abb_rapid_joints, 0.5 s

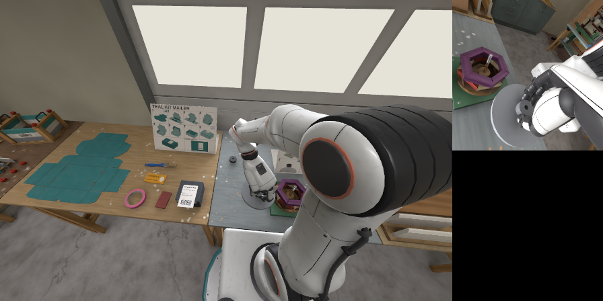R joints -20 6 127 -41 98 135, 351 44 157, 0 3 -100, -76 -65 -2, 29, tips 22 42 176, 34 93 178, 9 93 177, -14 58 81, -31 58 74. Torso joints 576. Base. Camera 18 164 799, 65 6 -76, 9 -100 0
MoveAbsJ [-20.2,6.0,127.2,-40.7,97.5,134.6], vmax, fine, tool0;
g_MoveTo 29.4;
Set_thumb [21.7,42.3,175.9];
Set_index [33.6,92.6,177.7];
Set_middle [8.7,93.3,177.3];
Set_ring [-14.0,58.2,81.3];
Set_little [-30.5,58.5,73.6];
Set_torso [575.8];
Set_base [0.0,0.0,0.0];

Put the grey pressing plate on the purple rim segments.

MoveAbsJ [-10.9,-2.0,129.9,-50.8,101.6,122.5], vmax, fine, tool0;
g_MoveTo 14.7;
Set_thumb [23.7,65.2,168.9];
Set_index [31.7,80.9,174.3];
Set_middle [8.5,82.3,173.1];
Set_ring [-14.5,60.7,79.6];
Set_little [-30.2,58.7,72.7];
Set_base [-0.2,0.2,0.0];
